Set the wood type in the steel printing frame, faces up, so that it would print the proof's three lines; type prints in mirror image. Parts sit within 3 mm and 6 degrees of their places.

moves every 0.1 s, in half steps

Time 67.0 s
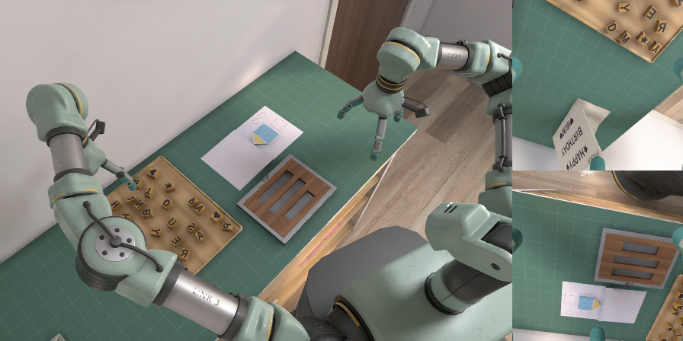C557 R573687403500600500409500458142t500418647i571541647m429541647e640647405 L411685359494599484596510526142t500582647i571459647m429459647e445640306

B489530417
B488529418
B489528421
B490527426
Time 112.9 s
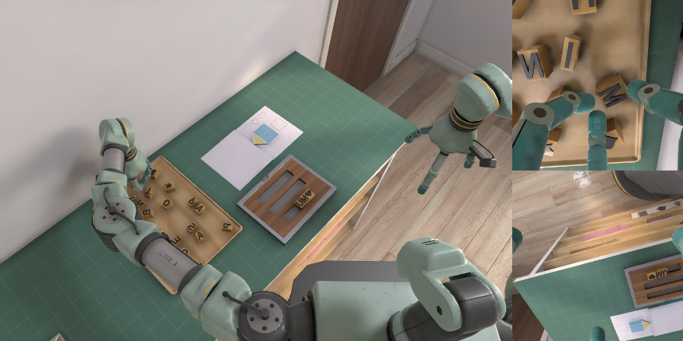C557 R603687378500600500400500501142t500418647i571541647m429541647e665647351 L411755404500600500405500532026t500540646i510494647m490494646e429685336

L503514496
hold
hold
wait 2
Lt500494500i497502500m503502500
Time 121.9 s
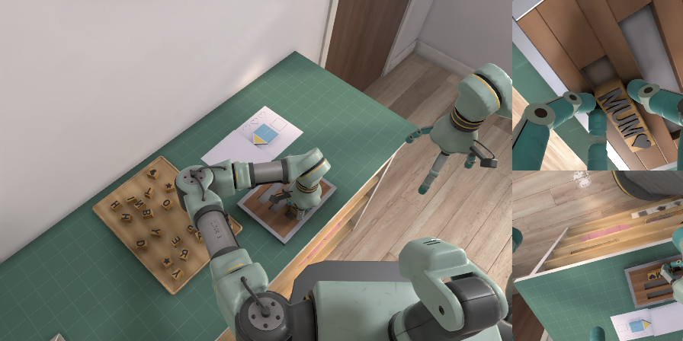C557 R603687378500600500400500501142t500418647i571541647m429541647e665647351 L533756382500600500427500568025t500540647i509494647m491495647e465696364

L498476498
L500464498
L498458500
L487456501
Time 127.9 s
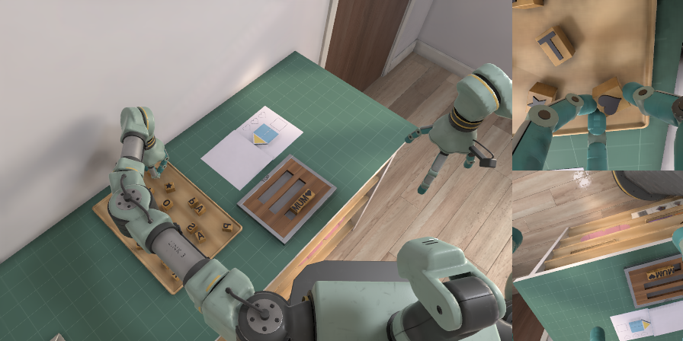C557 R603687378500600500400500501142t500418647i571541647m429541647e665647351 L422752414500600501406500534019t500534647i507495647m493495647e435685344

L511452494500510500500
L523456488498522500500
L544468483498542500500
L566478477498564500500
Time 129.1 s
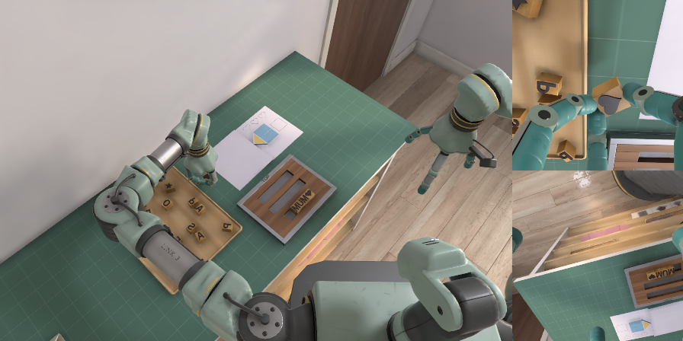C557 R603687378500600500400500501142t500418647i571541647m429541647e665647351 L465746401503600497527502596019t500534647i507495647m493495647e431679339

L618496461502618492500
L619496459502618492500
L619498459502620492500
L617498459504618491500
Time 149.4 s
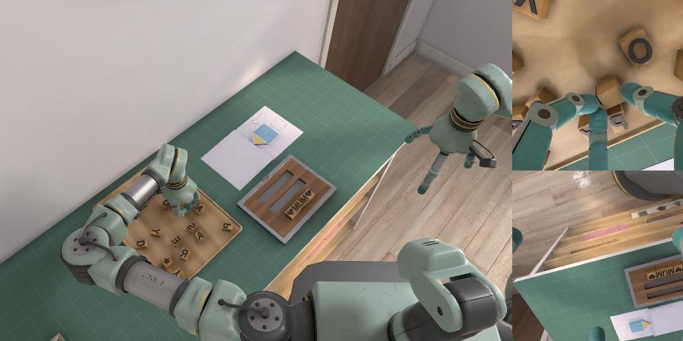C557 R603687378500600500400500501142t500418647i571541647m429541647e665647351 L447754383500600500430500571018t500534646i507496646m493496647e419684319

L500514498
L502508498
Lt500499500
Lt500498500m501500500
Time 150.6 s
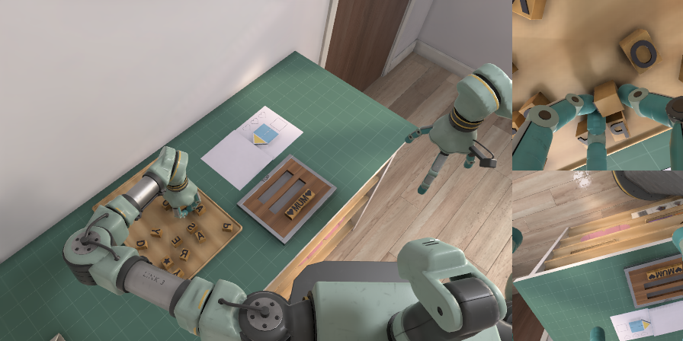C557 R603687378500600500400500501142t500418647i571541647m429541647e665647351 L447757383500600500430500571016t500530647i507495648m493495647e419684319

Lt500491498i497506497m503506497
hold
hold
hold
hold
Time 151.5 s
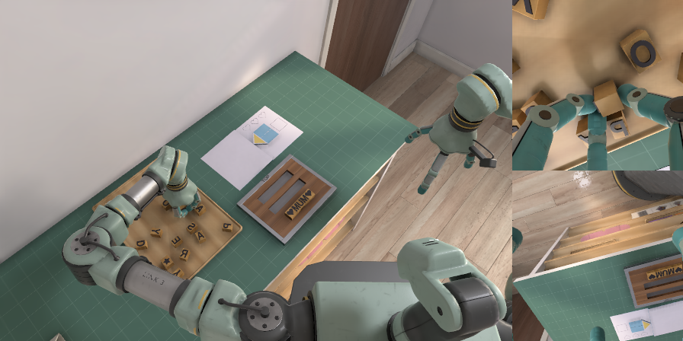C557 R603687378500600500400500501142t500418647i571541647m429541647e665647351 L447755383500600500429500571015t500530648i507495647m492495646e419684319

L500482490
L497482483
L495486476
L495492476
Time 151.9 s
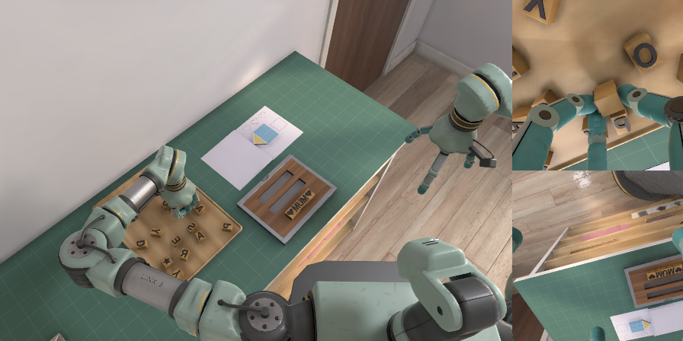C557 R603687378500600500400500501142t500418647i571541647m429541647e665647351 L447753381500600500429500571015t500530648i507495647m492495646e418683317

L498500481
L500504490
L501510496
L502514498
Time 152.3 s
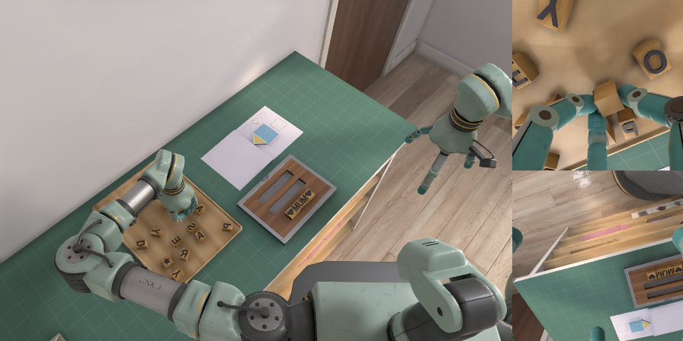C557 R603687378500600500400500501142t500418647i571541647m429541647e665647351 L446754379500600500429500571015t500530648i507495647m492495646e417683315

L502514498
L502508498
L500502498
hold
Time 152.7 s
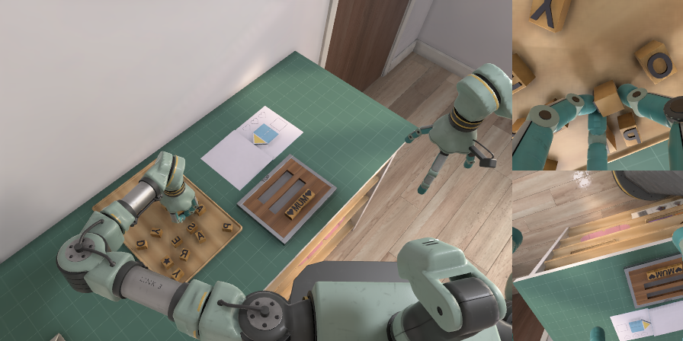C557 R603687378500600500400500501142t500418647i571541647m429541647e665647351 L446756379500600500429500571015t500530648i507495647m492495646e418684315

hold
hold
Lt500505499i503498500m497498500
Lt500504499
Lt500504498
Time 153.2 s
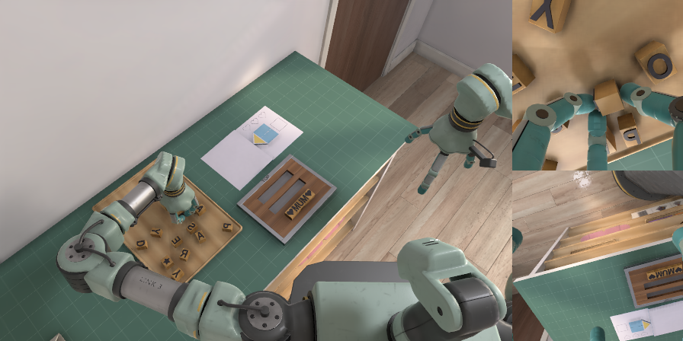C557 R603687378500600500400500501142t500418647i571541647m429541647e665647351 L446756379500600500429500571021t500533647i509494647m491494646e418684315

Lt500506499i502499500
Lt500505500i501500500
Lt500502500m500501500
hold
Lt500498500
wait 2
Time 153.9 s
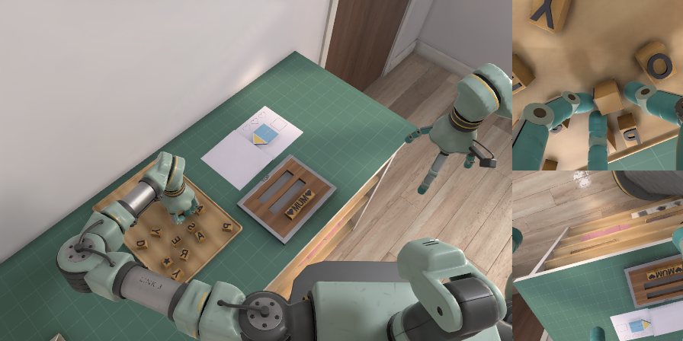C557 R603687378500600500400500501142t500418647i571541647m429541647e665647351 L446756379500600500429500571024t500536646i510494647m490494646e418684315

hold
L502486498
L502476498
L502466498
L503468496
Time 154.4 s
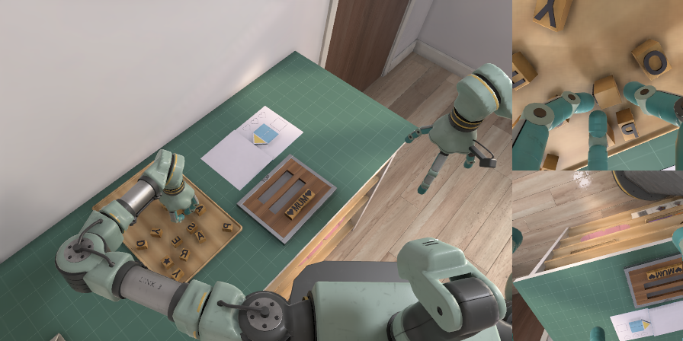C557 R603687378500600500400500501142t500418647i571541647m429541647e665647351 L446754379500600500429500571024t500536646i510494647m490494646e417683315

L503474496
L503484496
L503490496
L503492496
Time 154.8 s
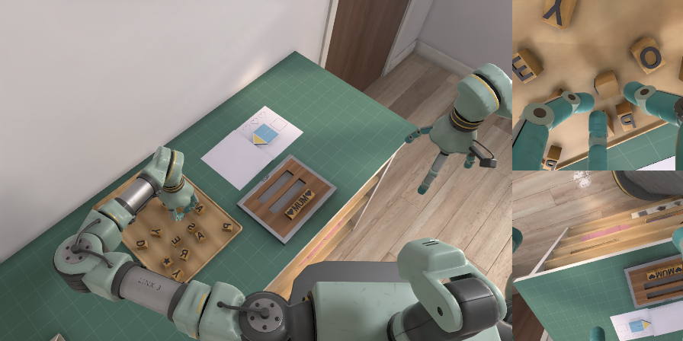C557 R603687378500600500400500501142t500418647i571541647m429541647e665647351 L446751378500600500429500571024t500536646i510494647m490494646e417682315

L503492496
L503492496
L503492496
L503492496
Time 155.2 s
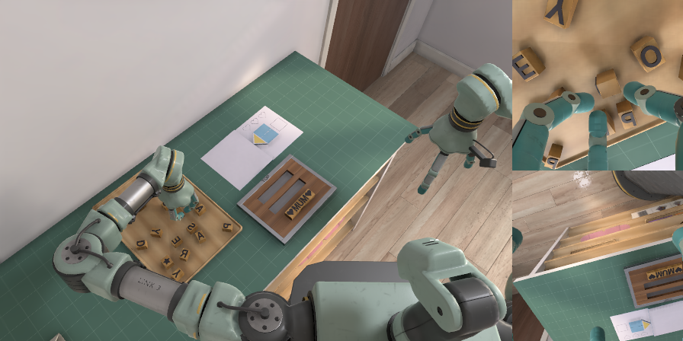C557 R603687378500600500400500501142t500418647i571541647m429541647e665647351 L446750378500600500429500571024t500536646i510494647m490494646e417682314

L503492496
L505494495
L505492495
hold
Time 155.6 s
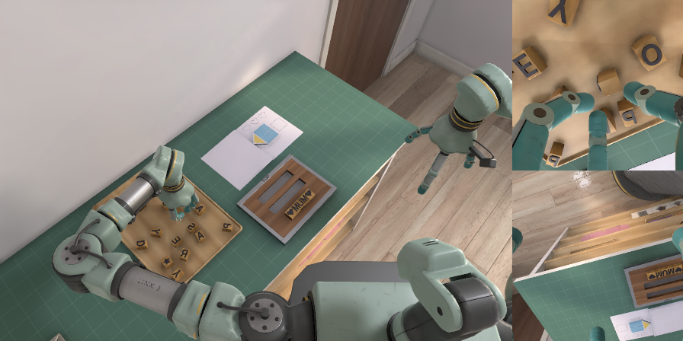C557 R603687378500600500400500501142t500418647i571541647m429541647e665647351 L447749378500600500429500571024t500536646i510494647m490494646e417681314

hold
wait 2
Lt500496500
hold
hold
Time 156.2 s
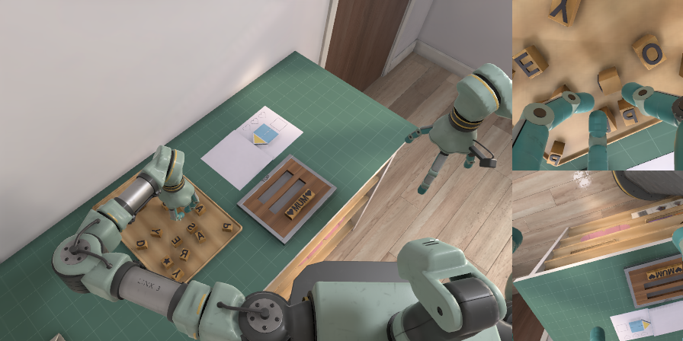C557 R603687378500600500400500501142t500418647i571541647m429541647e665647351 L447749378500600500429500571022t500533646i510494647m490494646e417681314

hold
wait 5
L502496498504492503500
L502496498507478504500
L502498500515456507500e497498493
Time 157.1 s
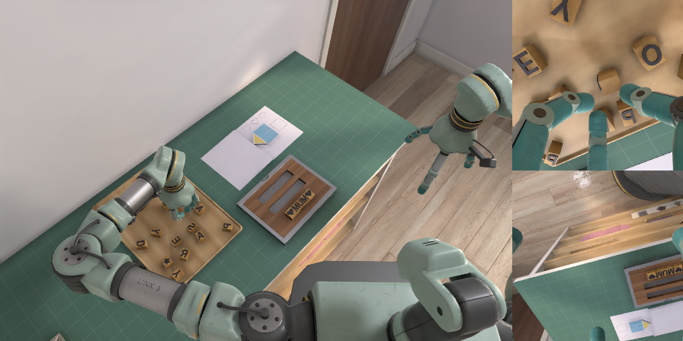C557 R603687378500600500400500501142t500418647i571541647m429541647e665647351 L447749378499600502426498568021t500532646i510494647m490494646e417681314

L502500502521434508500
L501500504531410510500
L501500504537394508500
L503500505544386503500
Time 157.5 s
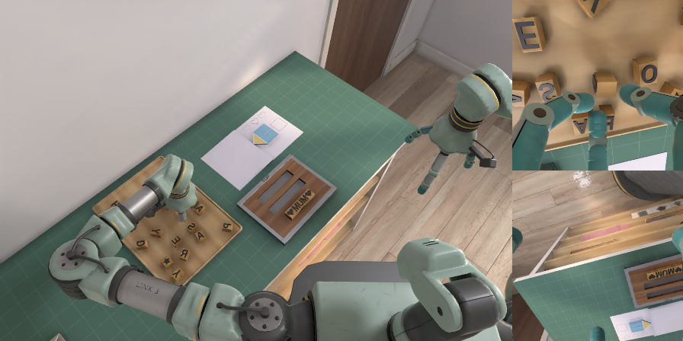C557 R603687378500600500400500501142t500418647i571541647m429541647e665647351 L447749379489598515404486525021t500532646i510494647m490494646e416682311

L503500505549388498500
L503502505548400494500
L503502505545414491500
L503500505537432491500
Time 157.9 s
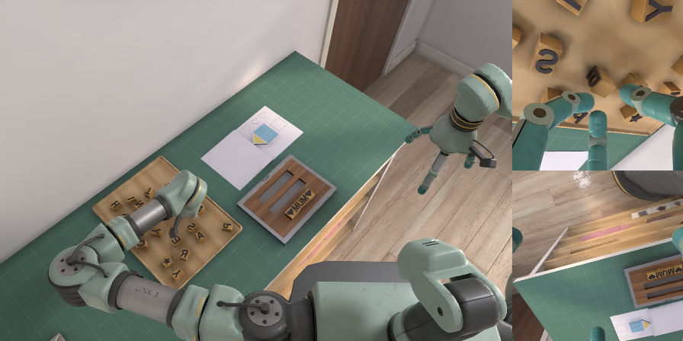C557 R603687378500600500400500501142t500418647i571541647m429541647e665647351 L446750381477592531408490462021t500532646i510494647m490494646e416684309

L502498502528450492500
L502498500517470495500
L500500498511484498500
L502510498
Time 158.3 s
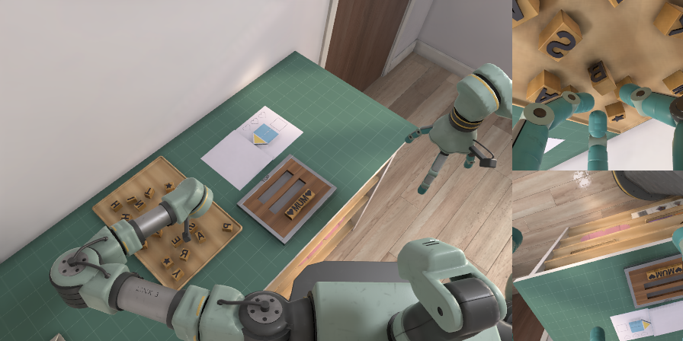C557 R603687378500600500400500501142t500418647i571541647m429541647e665647351 L446750382472588537419499441021t500532646i510494647m490494646e416686309

L503520496
L502526498e502504509
L500524498
L500518498
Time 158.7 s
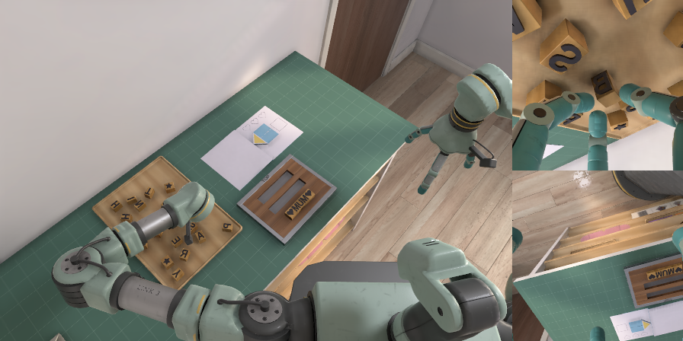C557 R603687378500600500400500501142t500418647i571541647m429541647e665647351 L446754382472588538420500440021t500532646i510494647m490494646e416686309

L500514498
hold
L502502498
hold
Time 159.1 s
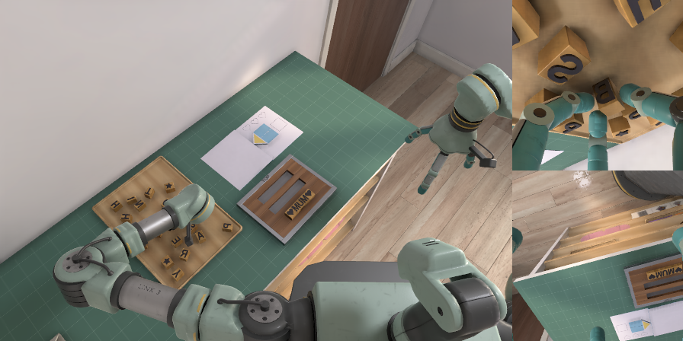C557 R603687378500600500400500501142t500418647i571541647m429541647e665647351 L446756382472588538420500440021t500532646i510494647m490494646e416687310

hold
hold
Lt500495500i497502499m503502500
hold
Lt500495500
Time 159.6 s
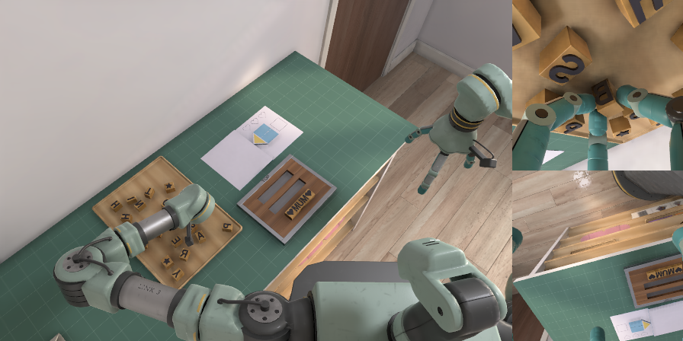C557 R603687378500600500400500501142t500418647i571541647m429541647e665647351 L446756382472588538420500440016t500528647i508495646m491495647e416687310

Lt500495500m502501500
Lt500495500i498502500m503501500
Li498503500m504501500
Lt500494500m504502499
Lt500492499i498505499m504504498
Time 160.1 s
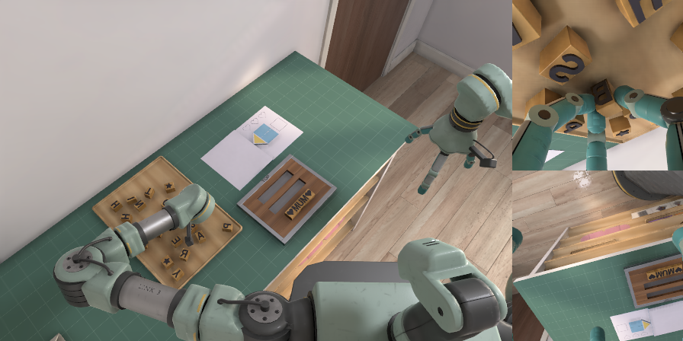C557 R603687378500600500400500501142t500418647i571541647m429541647e665647351 L446756382472588538420500440014t500526648i508495648m493495648e416687310

Lt500491497i497505498m502504497
Lt500492497i496506497m500505498
hold
hold
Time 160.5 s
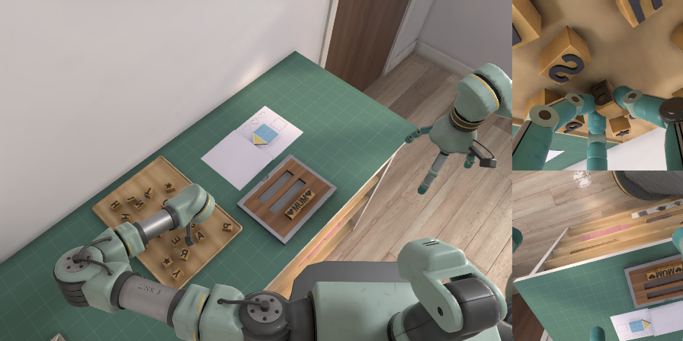C557 R603687378500600500400500501142t500418647i571541647m429541647e665647351 L446756382472588538420500440013t500526648i507495647m492495647e416687310

L500494498
L500488498
L500484498
L500484498498500498500
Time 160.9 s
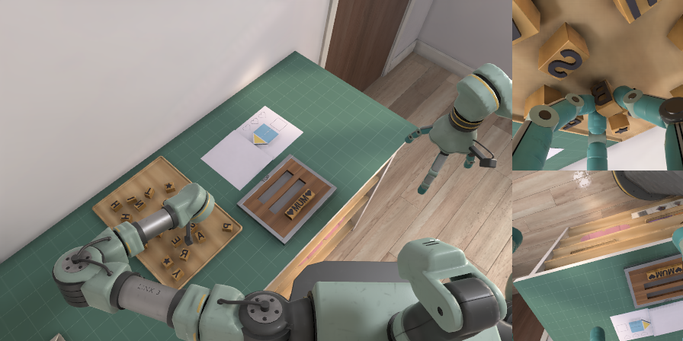C557 R603687378500600500400500501142t500418647i571541647m429541647e665647351 L446755382472588538420500440013t500526648i507495647m492495647e416687309

L500484498489500492500
L500484502479500483500
L499484504472500480500
L499490504468500477500
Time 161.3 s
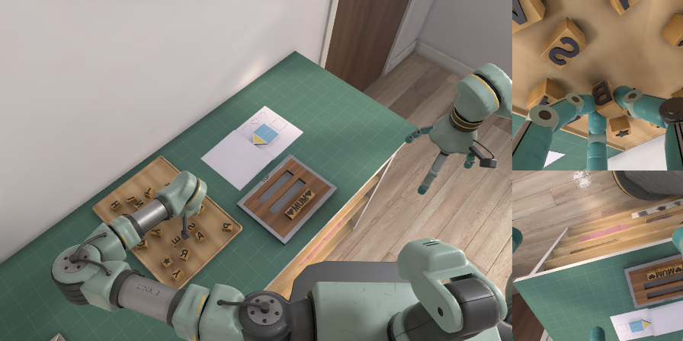C557 R603687378500600500400500501142t500418647i571541647m429541647e665647351 L446753382480594527420500440013t500526648i507495647m492495647e416685310

L499494504466500477500
L499496504466500475500
L499496504466500475500
L497494504468500475500
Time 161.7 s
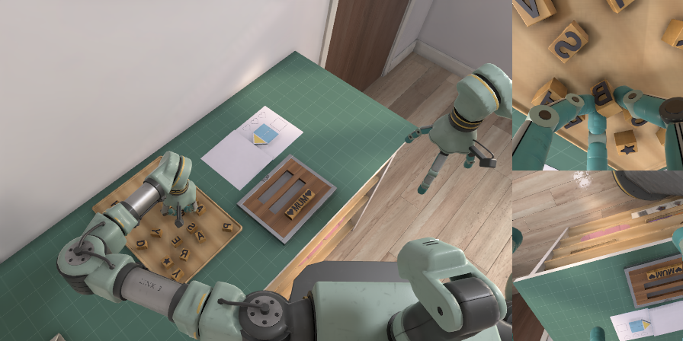C557 R603687378500600500400500501142t500418647i571541647m429541647e665647351 L446753382495600507420500440013t500526648i507495647m492495647e418685315

L498496502468500477500
L498496502468500477500
L500498502468500477500
L499498504468500477500
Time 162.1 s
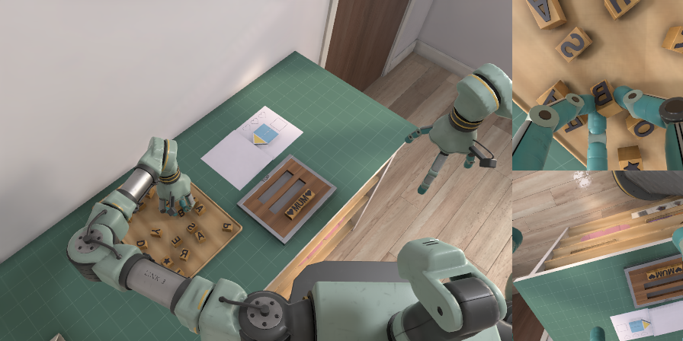C557 R603687378500600500400500501142t500418647i571541647m429541647e665647351 L446753382509599488420500440013t500526648i507495647m492495647e420686321

L499498504468500477500
L499498504466500477500
L499498504468500477500
L500498502468500477500
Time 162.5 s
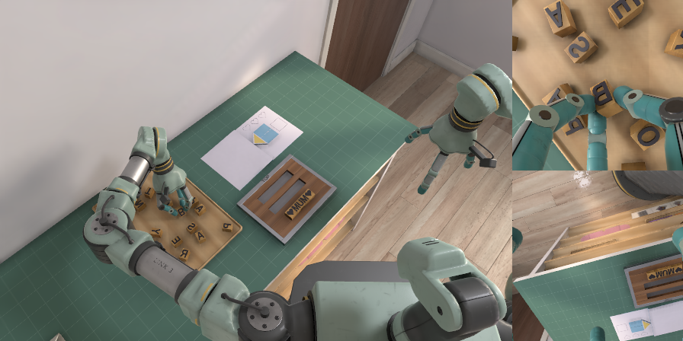C557 R603687378500600500400500501142t500418647i571541647m429541647e665647351 L446753383523592469420500440013t500526648i507495647m492495647e425687330

L500498502468500477500
L498498502468500477500
L498500502466500477500
L500500502470500479500
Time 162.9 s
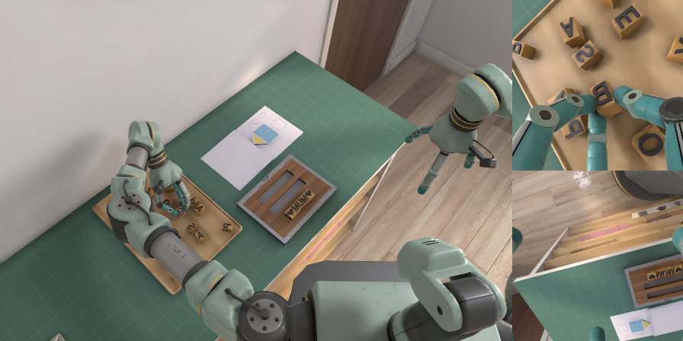C557 R603687378500600500400500501142t500418647i571541647m429541647e665647351 L445753383536579451420500440013t500526648i507495647m492495647e434687342

L502504500479500485500
L502508500
L503512496
L503516495
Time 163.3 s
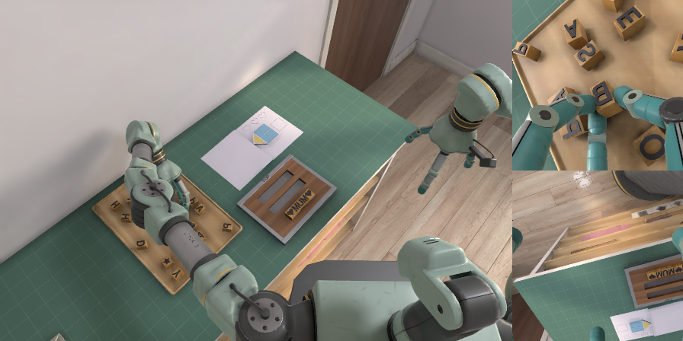C557 R603687378500600500400500501142t500418647i571541647m429541647e665647351 L445755384540574446420500440013t500526648i507495647m492495647e443690351

L503512495
L503510495
hold
hold
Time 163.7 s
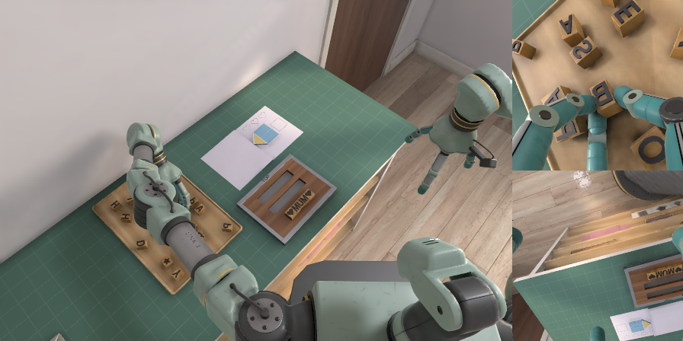C557 R603687378500600500400500501142t500418647i571541647m429541647e665647351 L445757384540574446420500440013t500526648i507495647m492495647e444691351

hold
hold
Lt500504499i503498500m497499500
hold
Lm496499500
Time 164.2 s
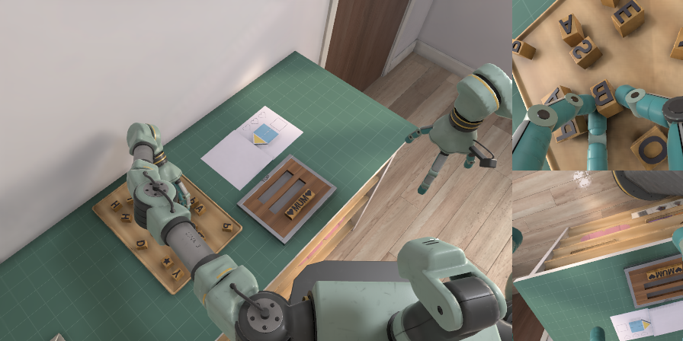C557 R603687378500600500400500501142t500418647i571541647m429541647e665647351 L445757384540574446420500440017t500529647i508494647m491495647e444692351

Lt500505499m497499500
Lt500506500i501500500m499499500
Lt500503500
Li500501500m501500500
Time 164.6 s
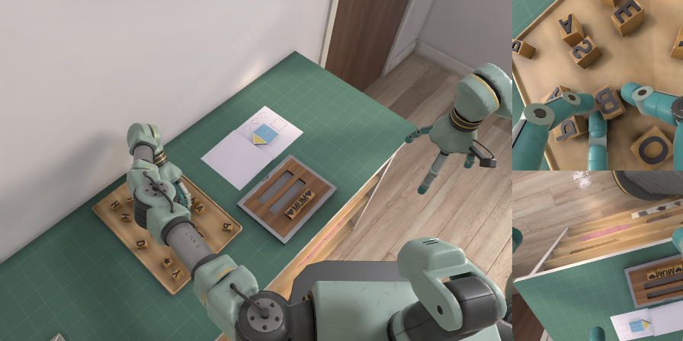C557 R603687378500600500400500501142t500418647i571541647m429541647e665647351 L445757384540574446420500440022t500533647i510494647m489494647e444692351

Lt500498500
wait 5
L504496493
hold
L504496493
hold
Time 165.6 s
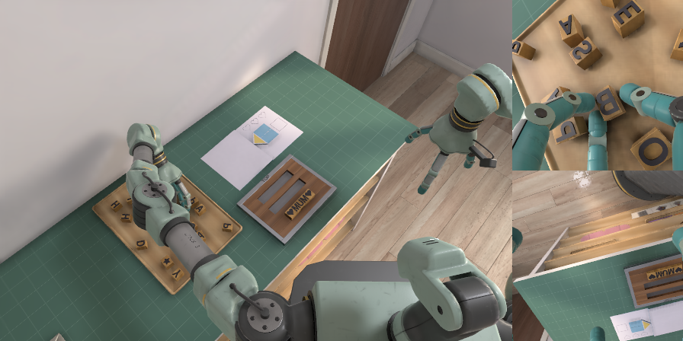C557 R603687378500600500400500501142t500418647i571541647m429541647e665647351 L445757383540574446420500440021t500532647i510494647m489494647e443691351

hold
L503486496
L500476498
L500468500
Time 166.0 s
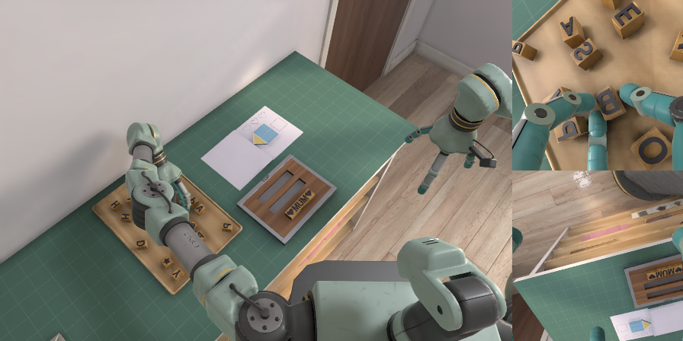C557 R603687378500600500400500501142t500418647i571541647m429541647e665647351 L445756383540574446420500440021t500532647i510494647m489494647e443691351

L500470500502500500500
L503476496509500506500
L506482493519500514500
L508484491528500520500
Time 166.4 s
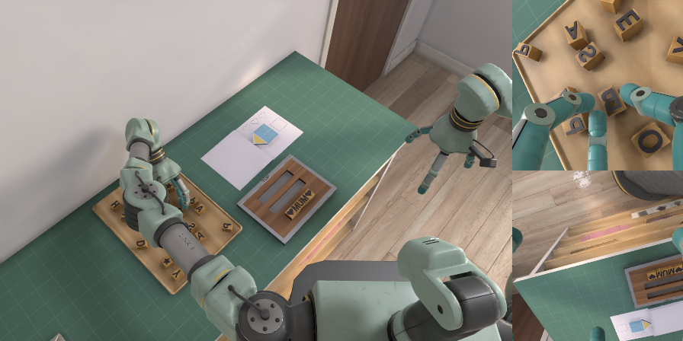C557 R603687378500600500400500501142t500418647i571541647m429541647e665647351 L445752384537578449420500440021t500532647i510494647m490494647e438687347

L510486492532500523500
L509486494534500523500
L511486494534500523500
L511486494534498523500
